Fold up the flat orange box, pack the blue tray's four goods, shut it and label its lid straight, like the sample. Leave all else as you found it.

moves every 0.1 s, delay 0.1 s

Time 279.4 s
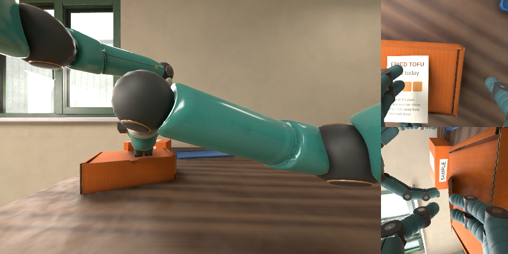C500 R466505338466528590511596474014t500484645i512515647m488515646e558507296 L471504364494600500592505538112t500565645i512436647m488437646e433457303 E500500

hold
R500500500m500499500
hold
hold
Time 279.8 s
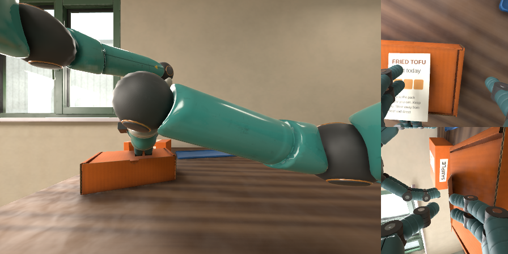C500 R466505338465528590511596474014t500484645i512515647m488515647e558507296 L471504364494600500592505538112t500565645i512436647m488437646e433457303 E500500

hold
Rm500500499
hold
R500500499
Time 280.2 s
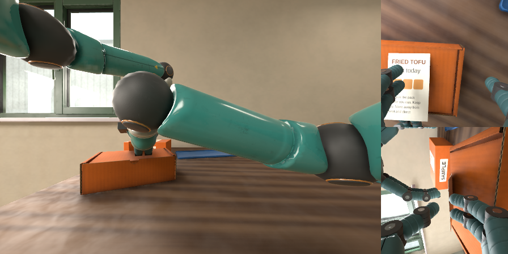C500 R466505338465528590511596474013t500484645i512515647m488515647e558507296 L471504364494600500592505538112t500565645i512436647m488437646e433457303 E500500

hold
hold
hold
R500500500500501501500 L499503500
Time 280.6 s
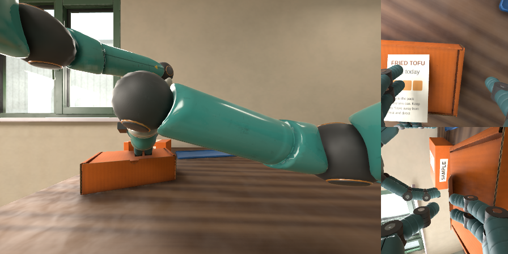C500 R466505338465528590511596474013t500484645i512515647m488515646e558507296 L471504364494600500592505538112t500565645i512436647m488437646e433457303 E500500

R499500500500502501500 L499505501
R498500500500502500500 L499507501
R498500499500502499500 L499508501
R498500499500502500500 L499508500
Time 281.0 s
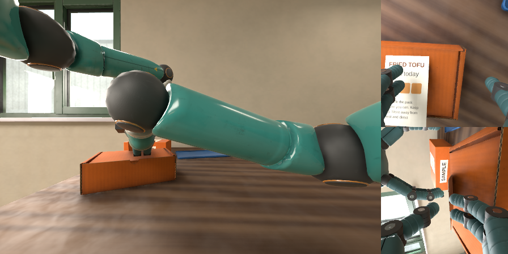C500 R465505338468528590509596474013t500484645i512515647m488515646e556507296 L470506364494600500592505538112t500565645i512436647m488437646e433458303 E500500

R498500500500502500500 L499507500
R498500500500502500500m500500501 L498507500
R499500499500502500500 L498506500
L499504500
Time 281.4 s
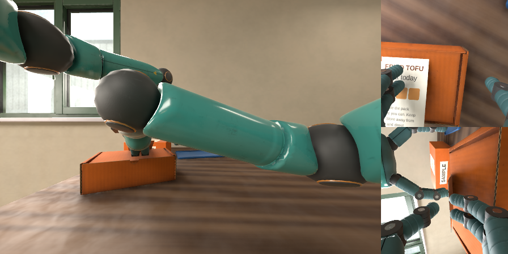C500 R464505338470528591509596474014t500484645i512515647m488515647e554507296 L470509365494600500592505538112t500565645i512436647m488436646e432460304 E500500

R500500500
hold
hold
R500501500498500499500 L500502501
R500501501496500498500m500500499 L501505501
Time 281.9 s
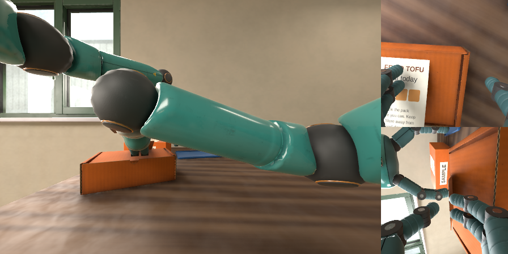C500 R465505338471528592509596474014t500484645i512515647m488515647e553507296 L470510365494600500592505538112t500565645i512436647m488436646e431461304 E500500

R500501501494500498500 L501508501
R499502501493500497500m500501499 L500508500
R499502501493500497500m500501500 L500508500
R500502500493500497500 L500508500
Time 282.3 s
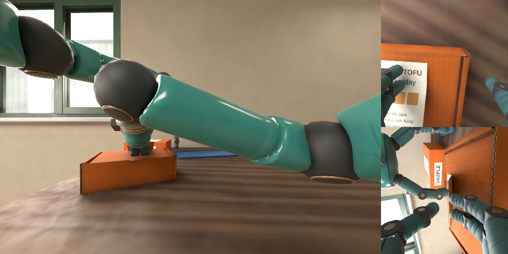C500 R464506338472536589512593466013t500484645i512515647m488515646e552506296 L470513365494600500592505538112t500565645i512436647m488436646e431462304 E500500

R500501500 L500508500
L500508500
L499508500
L499509500i500502501m500501501
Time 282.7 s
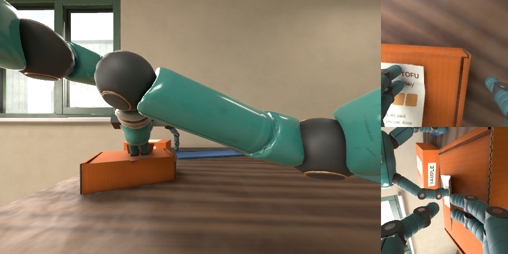C500 R464507338473542587514591460014t500484645i512515647m488516647e551505297 L470515365493600500592506538113t500565645i512435646m488435646e432463304 E500500

hold
Rm500499500 Li500503501
Lm500502501
Li500504501
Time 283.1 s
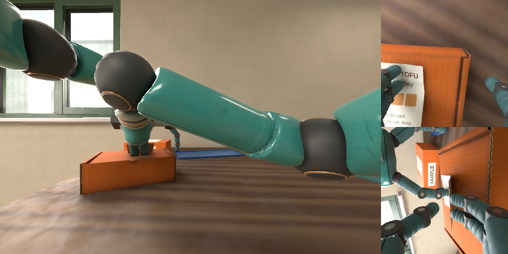C500 R464507338473542587514591460014t500484645i512515647m488516647e551505297 L470515365492600499592508538114t500566645i512434646m488435646e433463304 E500500

R500500501499500500500
R500499500497500499500 Lm500503501
R500499499495500498500 Li500504501
R501498497493500497500 Li500505502m500503502
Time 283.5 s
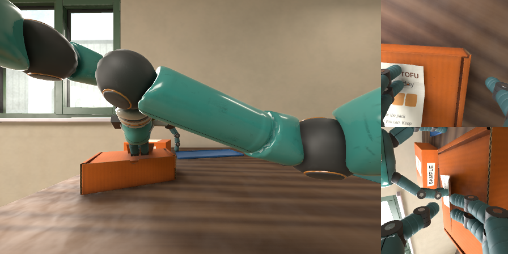C500 R464507338473544586515590459014t500484645i512515647m488516647e550504297 L470515365492600499592508538113t500566645i512435646m488435646e433463304 E500500

R501498496492500497500
R501498496491500496500m500498499
R501497496491500496500m500497498
R501497495492500497500m500496498
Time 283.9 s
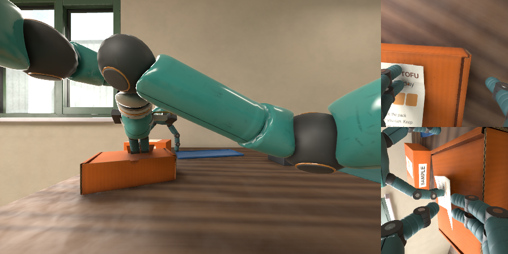C500 R465507337476554580519584449015t500484645i512516647m488517648e548502297 L470515365492600499592508538113t500566645i512435647m488435647e433463304 E500500

R501497495493499498500 Li500506501
Rm500499499 L498508501m500504501
R500500501498500499500m500501500 Li500507501
hold
